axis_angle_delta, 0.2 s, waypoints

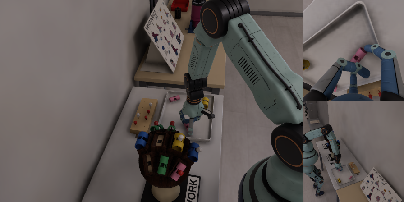R 285 -355 -16, 1 0 -100, 87 50 1, 58, tips 0 29 102, 36 20 147, -35 21 147. Base. Camera 223 491 867, 21 -73 -65, -97 -23 -5

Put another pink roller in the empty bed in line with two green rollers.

position: 0.0 0.1 0.2; rotation: -0.50 0.87 0.00 3.9; gripper: 5.8; thumb: 0.0 0.0 0.0; index: 0.0 0.0 0.0; middle: 0.0 0.0 0.0
base: 0.0 0.0 0.0
